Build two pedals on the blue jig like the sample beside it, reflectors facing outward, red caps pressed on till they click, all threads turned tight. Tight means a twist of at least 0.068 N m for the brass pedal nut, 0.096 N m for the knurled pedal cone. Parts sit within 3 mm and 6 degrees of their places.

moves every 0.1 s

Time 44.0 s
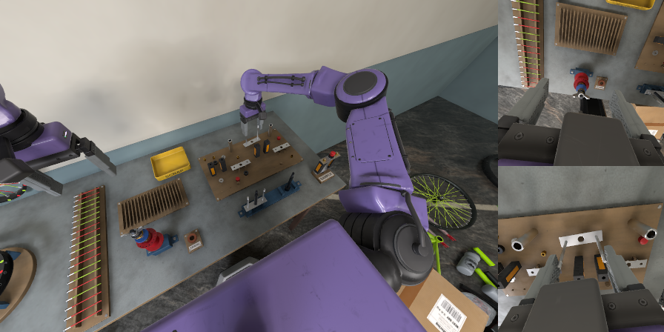C555 R506627390500600500584500555069e564552332 L412580296500600500589500545094e399516213 E473555

R522440462e544469479
R529449450500502500500e553473473
R534459441499502500500e559481469
R537468435499503500500e562491467
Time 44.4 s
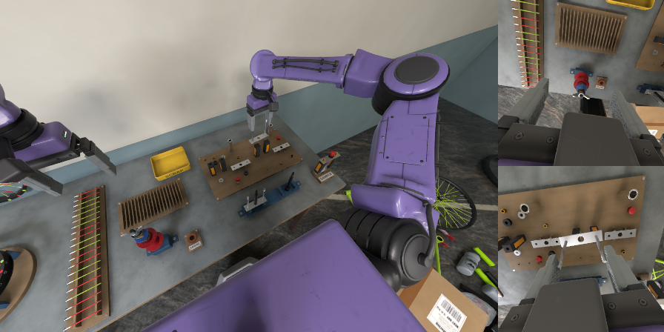C555 R514610376499600501585500553069e579542325 L412579296500600500589500545094e398516214 E473555

R539475431e562501465
R539479430499503499500e561511464
R539482429e558522463
R538483429499502499500e555541467
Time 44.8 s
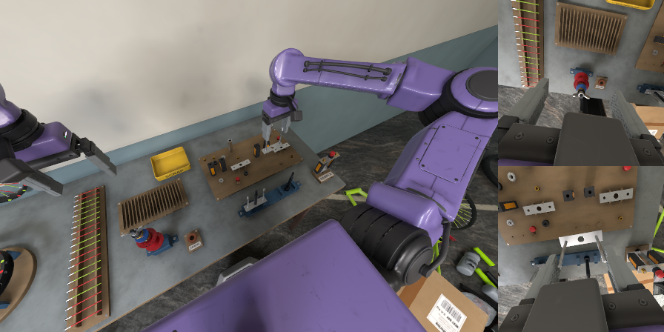C555 R525603358499600501586500550069e599545313 L412580296500600500589500545094e398516214 E473555

R538484429498502500500e549558470
R535488437499502500500e539565475
R529496449e527559479
R521504465500502499500
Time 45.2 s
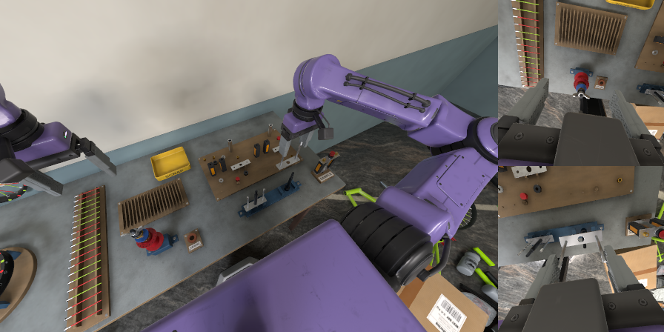C555 R536599336499600500587501548069e614564304 L412579296500600500589500545094e398516214 E473555

R512509480
R505509490
hold
R501503499
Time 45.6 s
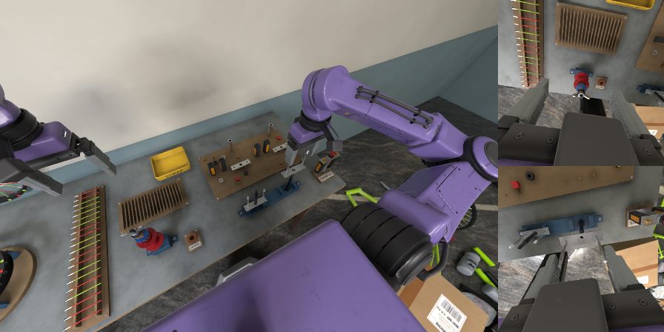C555 R540601329500600500588500547069e616570302 L412579296500600500589500545094e398516213 E473555

hold
hold
hold
R500502500
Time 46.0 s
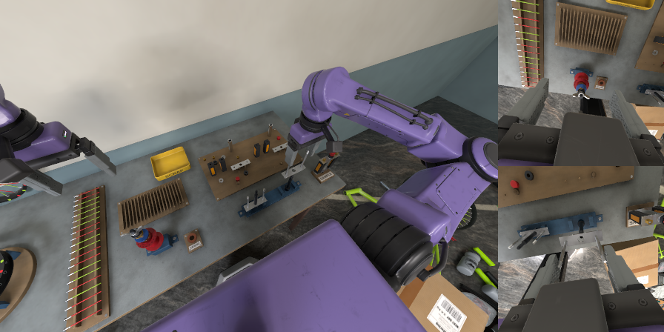C555 R540601329500600500588500547069e616571301 L412579296500600500589500545094e398516213 E473555

R501505499500499500500
R501508499
R501511499
R501518500
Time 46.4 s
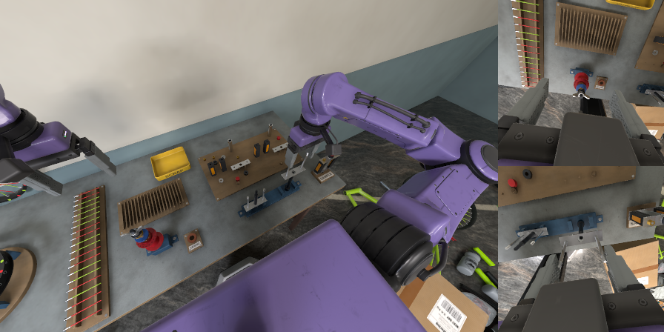C555 R541604329500600500588500548069e616572301 L412579296500600500589500545094e398516213 E473555

R500525500
R500532500
R500536500
R500539499
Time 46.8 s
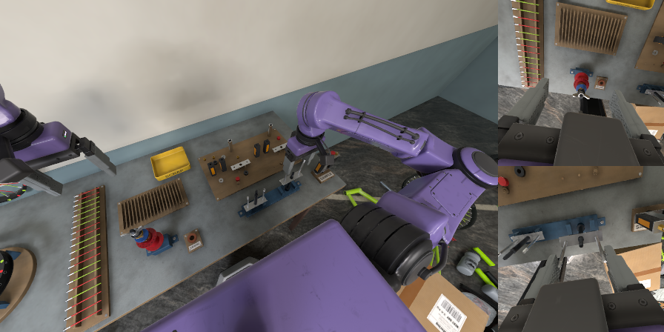C555 R541613329500600500588500548069e617577299 L412579296500600500589500545094e398516213 E473555

R500539499
R500538499
R500535499
R499528499
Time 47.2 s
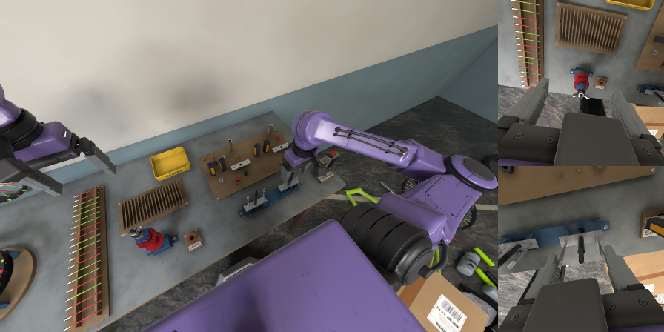C555 R541625329500600500588500548069e618581297 L412579296500600500589500545094e398516213 E473555

R499520500
R500511500
hold
hold
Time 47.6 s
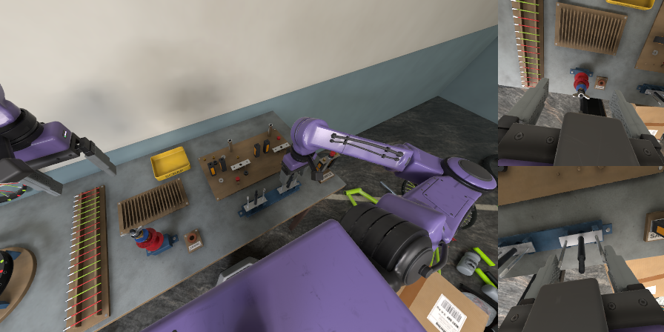C555 R541630329500600500588500548069e618582296 L412579296500600500589500545094e398516213 E473555

hold
R500500500500500500513
hold
hold
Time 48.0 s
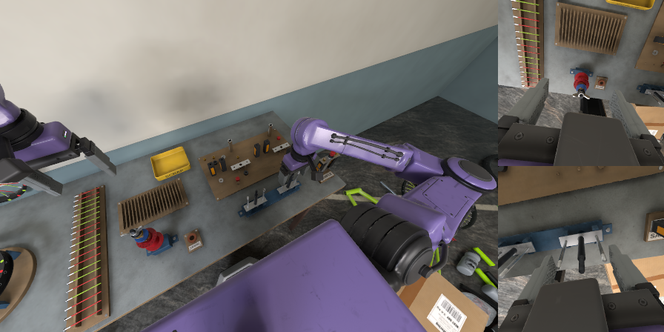C555 R541630329500600500588500548082e618582296 L412579296500600500589500545094e398516213 E473555

hold
R499498500
R498488502
R494478505500499500500
R481472516500493500500
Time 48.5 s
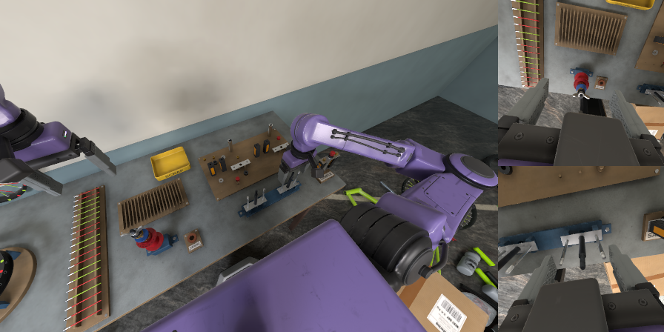C555 R540626330500600500587500548082e617580298 L412579296500600500589500545094e398516214 E473555

R467472528500486500500e471424540
R454481541500479500500e454414548
R444491549500474500500e440426550
R438499552500471501500
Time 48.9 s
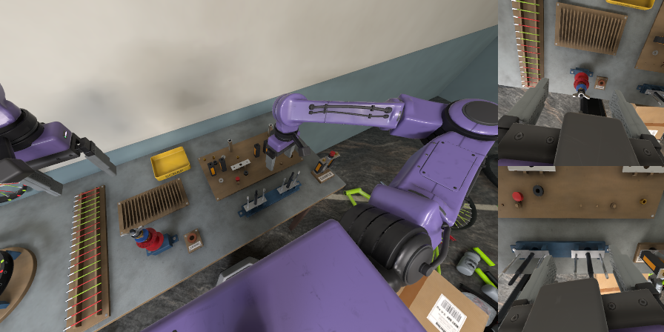C555 R529621341501600500577500563082e606556311 L412579296500600500589500545094e398516214 E473555

R435503553500469502500
R434505553500469502500
R434505553501469502500e427495536
R435506553501469502500
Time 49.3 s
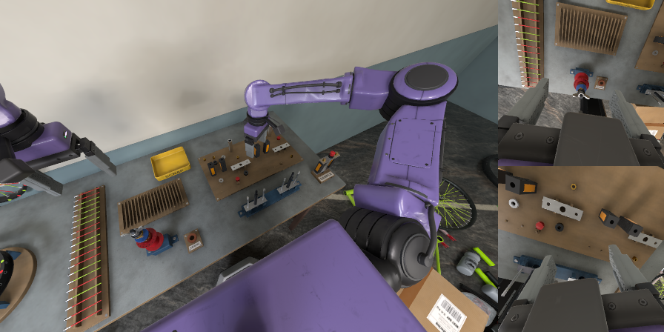C555 R506622360501600499549501587082e583546325 L412579296500600500589500545094e398516213 E473555

R435506553501469502500
R437508552501470501500
R440512550501471501500e427526516
R451520540501474501500e440531511
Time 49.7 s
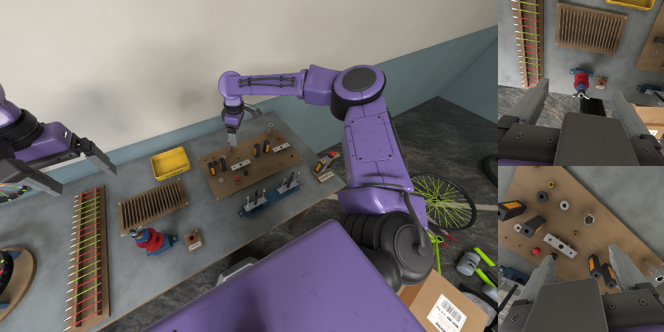C555 R487624376500600499518501598082e559551333 L412579296500600500589500545094e398516213 E473555

R466527528501479501500
R481527516501487501500
R492521508501493501500
hold
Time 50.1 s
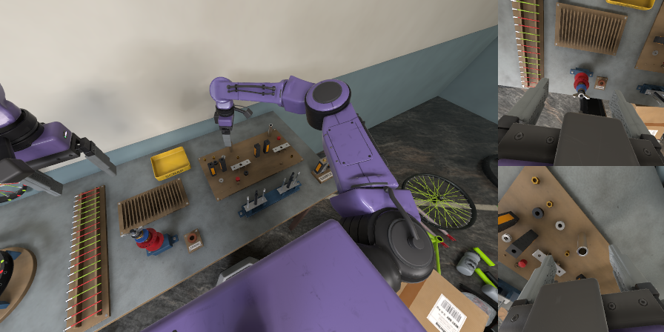C555 R480632381500600499503501600082e547559334 L412579296500600500589500545094e398516213 E473555

R500506501
hold
hold
hold
hold
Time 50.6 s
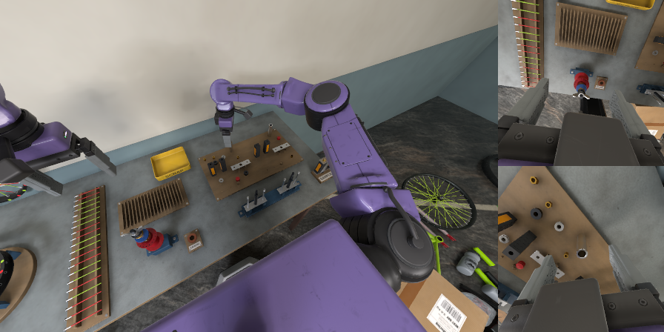C555 R480633382500600500503500600082e547560335 L412579296500600500589500545094e398516213 E473555

R501506501500500500460
R501512501500500500460
R501519501500500500460
R501521501500500500477
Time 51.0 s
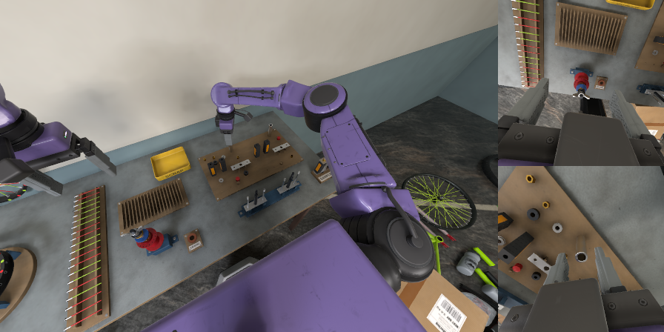C555 R480637382500600500503500600042e547561335 L412579296500600500589500545094e398516214 E473555

R500520500
R500515500
hold
hold
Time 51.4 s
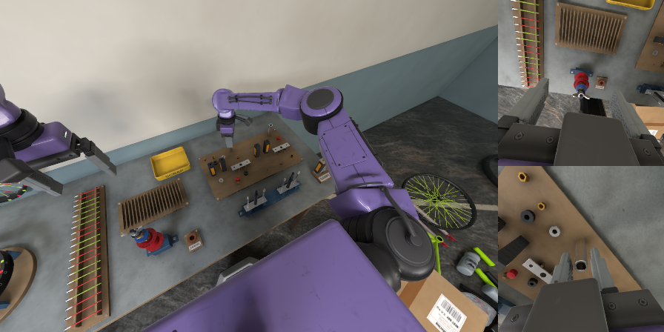C555 R480641382500600500503500600030e546563335 L412579296500600500589500545094e398516213 E473555

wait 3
R500500500
hold
hold
R500500500500500500481
hold
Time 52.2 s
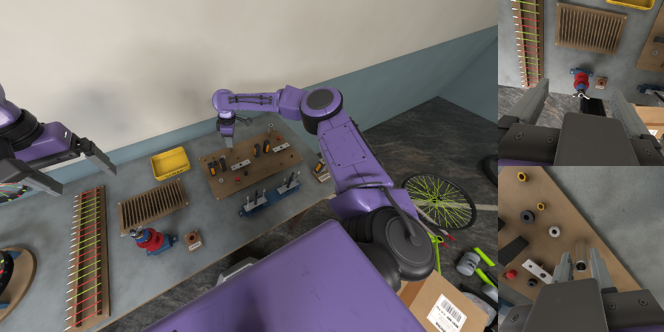C555 R480641382500600500503500600018e546563335 L412579296500600500589500545094e398516213 E473555

hold
hold
R500494499
R500482499
R503466493500498500500e512484499
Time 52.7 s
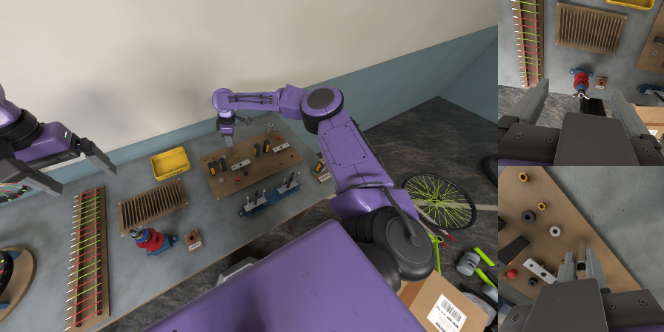C555 R480640382500600500503500600018e546562335 L412580296500600500589500545094e398516213 E473555

R508452481500494500500e524474497
R514448464500489500500e537469495
R521453448499483500500e547469492
R526462436499479500500e552473489
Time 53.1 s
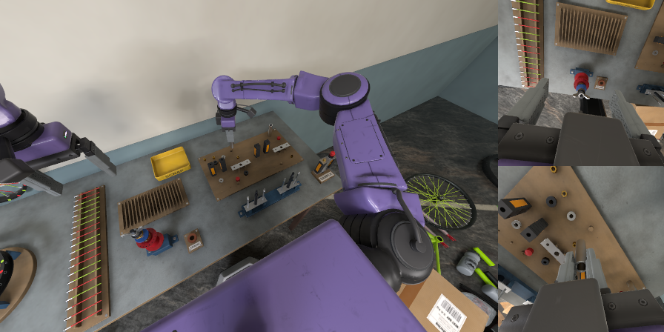C555 R483625373499600501493499600018e556554334 L412580296500600500589500545094e398516213 E473555

R529469429499477499500e553479487
R529472426499477499500e550484485
R529474425499477499500e547488484
R529474425499476499500e544490483
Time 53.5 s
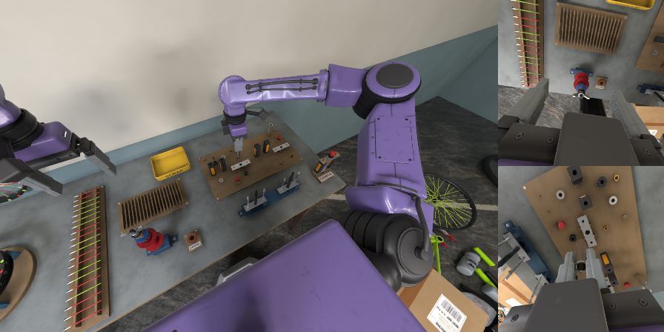C555 R492615351499600501469499595018e573547329 L412579296500600500589500545094e398516213 E473555

R530475425499476499500e541492482
R530475425499476499500e537494482
R530476426499476499500
R527481432499478499500
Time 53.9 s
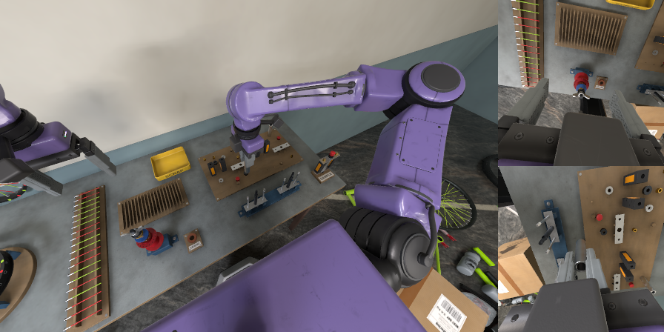C555 R501607327499600501445499584018e585545323 L412579296500600500589500545094e398516214 E473555

R523491443499482499500
R516500460499487500500
R510507477
R504509489
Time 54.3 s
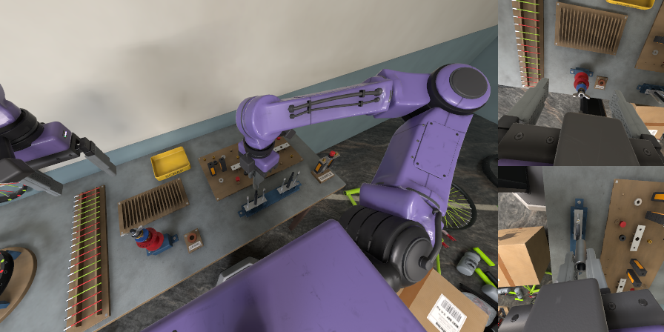C555 R507605313499600500432499573018e591545320 L412579296500600500589500545094e398516214 E473555

hold
hold
hold
hold
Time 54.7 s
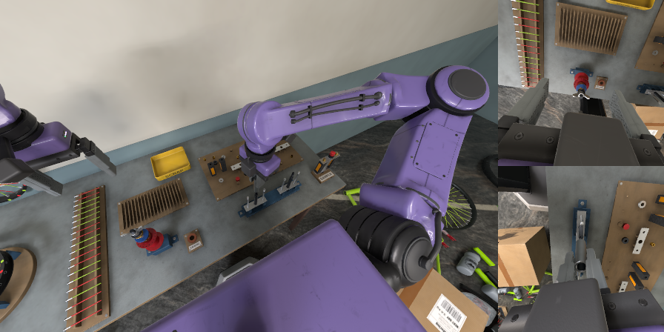C555 R507607311499600500431500573018e591546320 L412579296500600500589500545094e398516213 E473555

R501502501
R502504502
R502509501
R501515500
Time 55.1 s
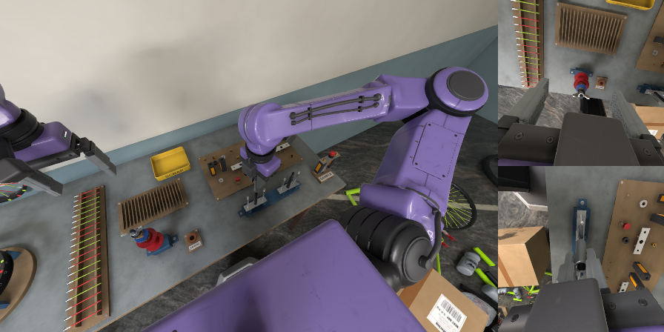C555 R508609312499600500431500573018e591546320 L412579296500600500589500545094e398516213 E473555

R500525500
R500534500e496515508
R500541500e495518510
R500544500e494519510
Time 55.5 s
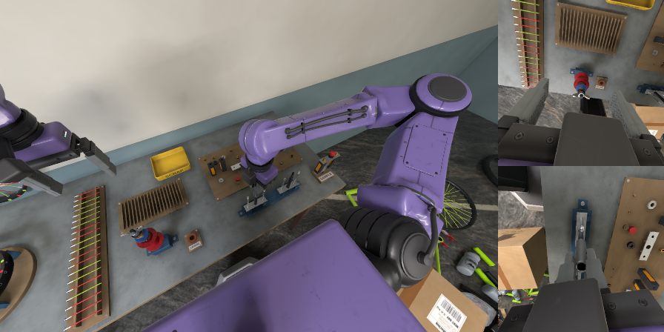C555 R508620312500600500432500573018e590550322 L412579296500600500589500545094e398516213 E473555

R500544499e493517509
R500542499e493518509
R500534499
R500525499
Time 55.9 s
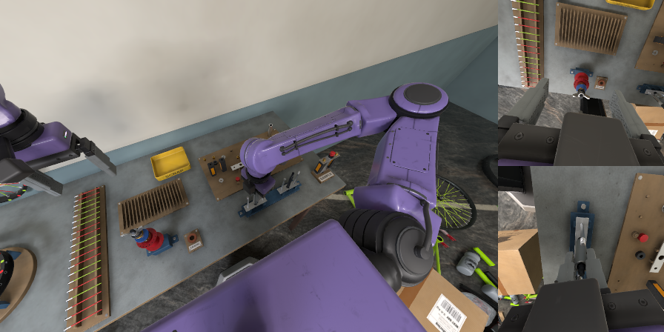C555 R508633312500600500431500573018e588556325 L412580296500600500589500545094e398516213 E473555

R501515499
hold
hold
hold
R500500500
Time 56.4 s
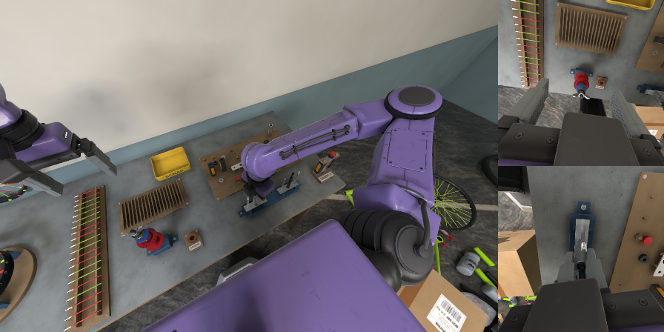C555 R508635312499600500431500573018e588557326 L412580296500600500589500545094e398516213 E473555

hold
R500500500500500500512
hold
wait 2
R500498500
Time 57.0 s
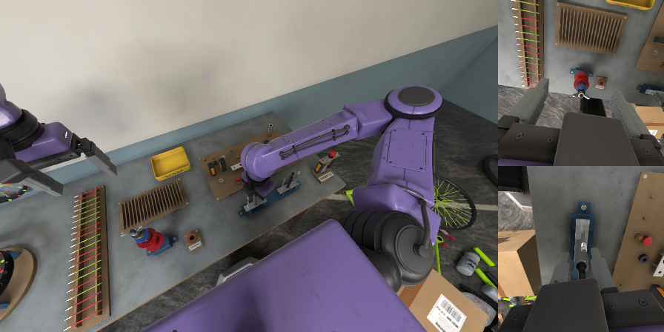C555 R508636312499600500431500573030e588557326 L412580296500600500589500545094e398516214 E473555

R500487500
R500473501
R501456504500501499500
R503445511500503499500e512482487
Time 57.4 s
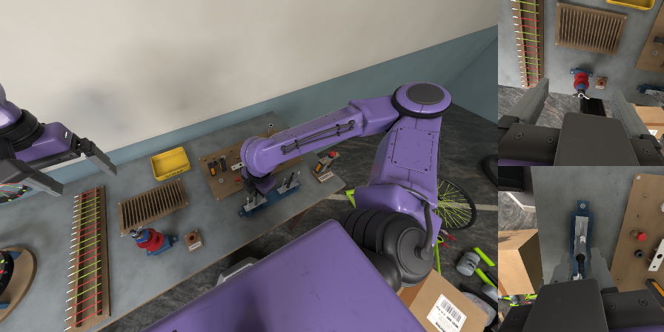C555 R508629312499600500432500573030e589554325 L412580296500600500589500545094e398516213 E473555

R506451529500504500500
R510466548500505500500
R514485566499505500500
R516500576499505500500
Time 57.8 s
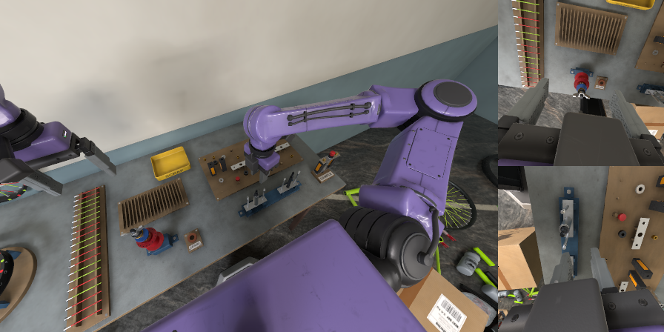C555 R510616325499600500435500576030e594552321 L412579296500600500589500545094e398516214 E473555

R518508581500506500500
R518512582501506499500e498512505
R519513582501506499500
R518514583501506499500
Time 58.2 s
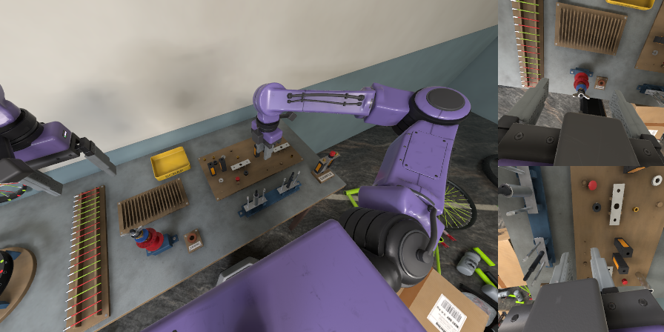C555 R516618350499600499440500580030e594556322 L412579296500600500589500545094e398516213 E473555

R518514583501506500500
R518514583501506500500
R518514583501506500500
R518514583501506500500e465511520
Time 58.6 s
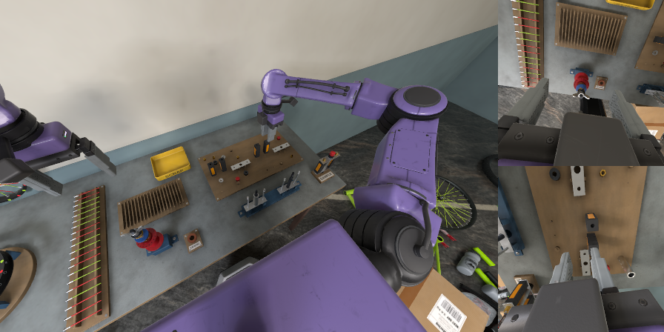C555 R522622376499600498446501584030e588557326 L412579296500600500589500545094e398516213 E473555

R518514582501506500500
R517515578502505500500
R513518563502504500500
R509520546502503500500
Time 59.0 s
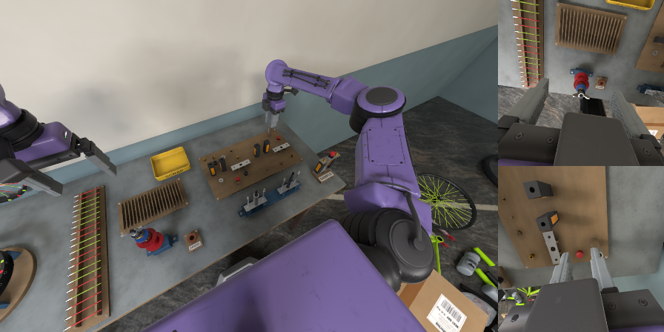C555 R527627401499600498451501587030e574562332 L412580296500600500589500545094e398516213 E473555

R505519526
R503516513
R501511505501501499500
hold
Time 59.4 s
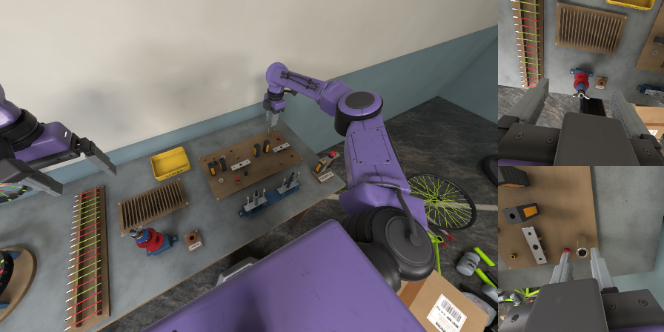C555 R529632407499600499452500588030e568565334 L412579296500600500589500545094e398516213 E473555

hold
hold
hold
R500506501
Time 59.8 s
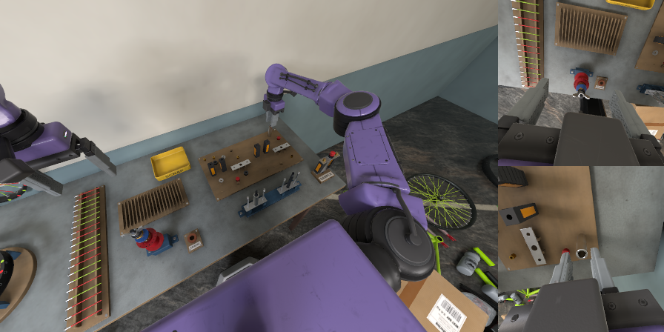C555 R528633408500600499453500588030e567566334 L412579296500600500589500545094e398516213 E473555

R501512501
R501519501
R501522500
R500519500
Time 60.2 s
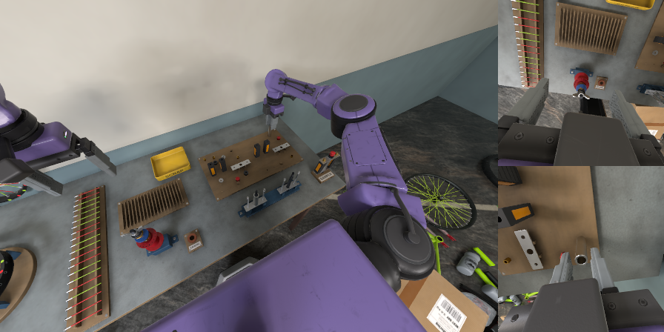C555 R529638408500600499453501588030e566568335 L412579296500600500589500545094e398516213 E473555

R500515500
hold
hold
hold
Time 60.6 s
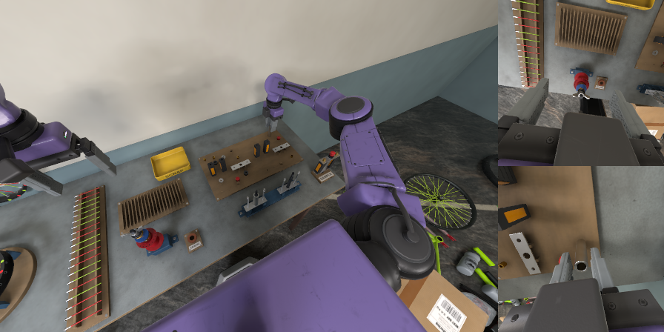C555 R529642408500600499453500588030e566569335 L412579296500600500589500545094e398516213 E473555

hold
R500500500500500500481
hold
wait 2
R500498500
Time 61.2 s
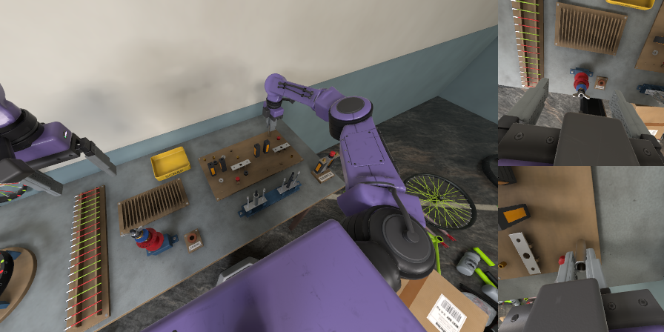C555 R529642408500600499453500588018e566569335 L412579296500600500589500545094e398516213 E473555

R500489499
R500477497500500500490
R502464484e525482493
R505457468e542478487
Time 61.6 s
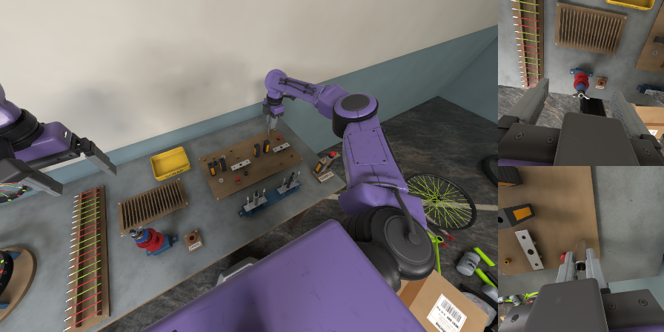C555 R529636407500600500453500588018e568566334 L412580296500600500589500545094e398516213 E473555

R508457451
R510461438
R511467431
R511470427
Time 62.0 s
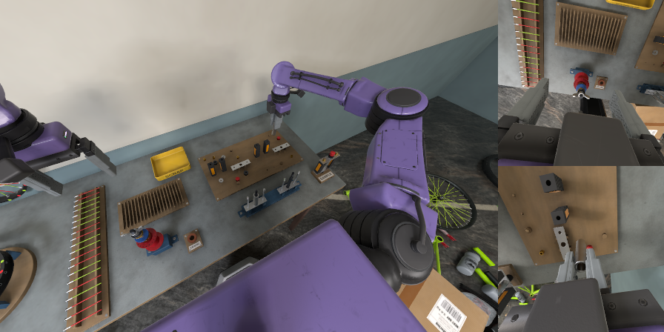C555 R531625393500600501453499588018e586559327 L412579296500600500589500545094e398516214 E473555

R511471426
R511471426e546506467
R511470426
R511470426
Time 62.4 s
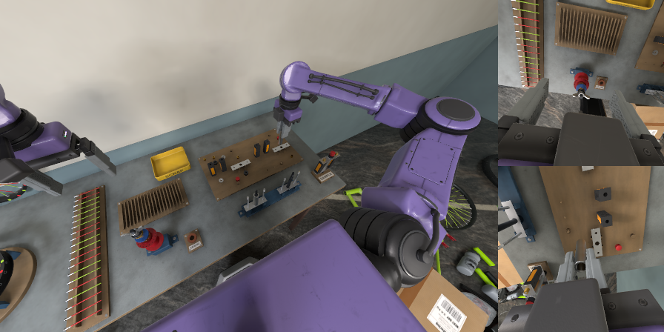C555 R535614367500600501453499588018e602560316 L412579296500600500589500545094e398516214 E473555

R511470426
R511471427
R511475429
R511481434
